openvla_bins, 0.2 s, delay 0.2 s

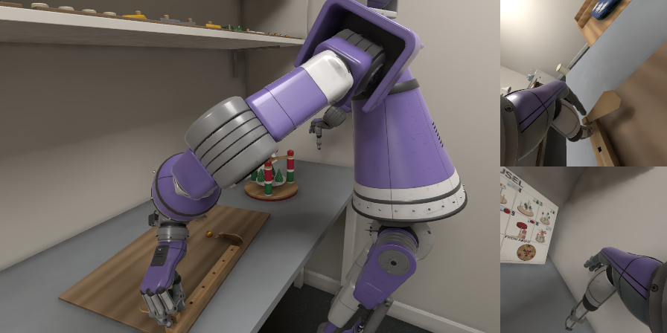R 297 -126 1326, -1 72 69, -13 -69 71, 96, tips 15 -12 123, 21 106 124, 4 106 125, -13 107 122. L -150 289 574, 31 93 21, 38 -33 87, 14, tips 15 -27 124, 15 -67 126, 7 -44 75, -10 -40 66. Base. Camera 501, -4 -94 -33

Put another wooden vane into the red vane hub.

128 128 128 128 128 128 255 128 128 128 128 128 128 128 128 128 128 128 128 128 128 128 128 128 128 12 128 127 128 128 130 128 128 128 128 128 128 128 128 128 128
